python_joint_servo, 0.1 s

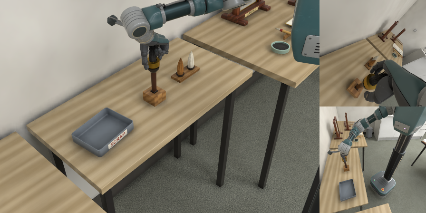R joints 48 31 -64 81 33 -115 141, 531 -226 173, 1 0 -100, -22 -98 -1, 55, tips 15 12 124, 24 82 125, 6 82 125, -10 41 66, -21 39 59. Torso joints 842. Base. Camera 129 788 892, 27 -71 -65, -94 -33 -3
arm.servo_j([0.838, 0.539, -1.118, 1.407, 0.571, -2.007, 2.465])
arm.gripper.move(0.055)
arm.move_thumb(0.015, 0.012, 0.124)
arm.move_index(0.024, 0.082, 0.125)
arm.move_middle(0.006, 0.082, 0.125)
arm.move_ring(-0.010, 0.041, 0.066)
arm.move_little(-0.021, 0.039, 0.059)
torso.move(0.842)
base.move(0.000, 0.000, 0.000)

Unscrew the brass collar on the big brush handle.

arm.servo_j([0.921, 0.524, -1.204, 1.314, 0.736, -2.020, 2.646])
arm.move_thumb(0.015, 0.011, 0.124)
arm.move_ring(-0.010, 0.041, 0.065)
torso.move(0.841)
base.move(0.000, 0.000, -0.001)
